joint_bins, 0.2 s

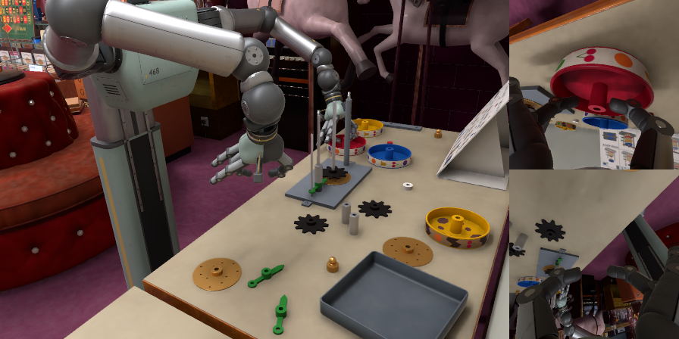R joints 112 30 -126 88 -57 49 -63, 522 -133 976, -34 37 -86, -82 -57 8, 34, tips 0 -27 129, 23 102 129, 0 25 131, -23 102 129. L joints 99 94 -126 105 -35 6 -11, 466 475 828, 43 -29 -85, 38 92 -12, 41, tips 0 30 129, 23 -103 129, 0 -28 131, -23 -102 129. Torso joints 727. Base. Camera 1003 -802 1385, -54 73 -43, 82 57 -6

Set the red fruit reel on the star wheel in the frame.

128 128 128 128 128 128 128 70 128 128 128 128 128 128 128 128 128 128 128 128 129 129 129 129 126 128 127 66 128 123 128 128 128 128 128 132 128 128 128 128 128 128 128 128
